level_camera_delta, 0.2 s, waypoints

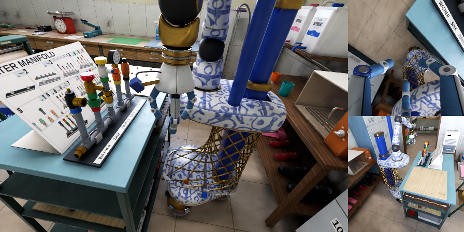R 10 247 335, 0 100 1, -7 -1 100, 61, tips 0 -39 146, 34 19 146, -33 19 146. Base. Camera 1235, 3 58 82, 100 -6 0

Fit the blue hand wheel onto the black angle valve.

R529544502499505500500t500500499i500500500m500500500 B500500500
